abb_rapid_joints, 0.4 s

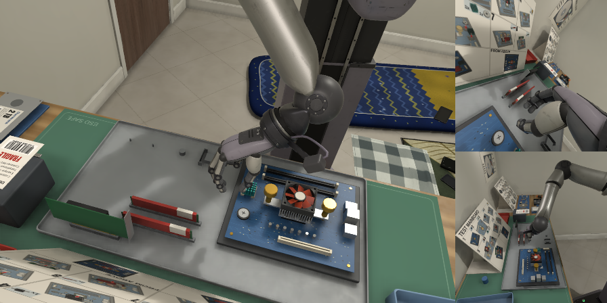R joints 116 44 32 105 70 80 -22, 477 -313 903, 15 -8 -98, -6 -100 7, 20, tips 13 23 105, 20 55 106, 5 56 105, -8 34 55. Torso joints 817. Base. Camera 832 -347 1361, -69 4 -73, 0 100 6
MoveAbsJ [115.6,43.9,31.6,104.7,69.5,79.6,-21.9], vmax, fine, tool0;
g_MoveTo 20.2;
Set_thumb [12.7,22.8,104.9];
Set_index [19.8,55.1,105.5];
Set_middle [5.4,56.1,105.4];
Set_ring [-8.4,33.8,55.2];
Set_torso [816.7];
Set_base [0.0,0.0,0.0];

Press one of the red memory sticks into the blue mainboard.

MoveAbsJ [118.1,46.8,21.5,115.1,43.3,77.9,-11.6], vmax, fine, tool0;
g_MoveTo 16.4;
Set_thumb [12.7,24.7,104.7];
Set_index [19.8,53.4,105.3];
Set_middle [5.4,54.2,105.4];
Set_ring [-8.4,33.8,56.2];
Set_base [0.0,0.1,0.0];
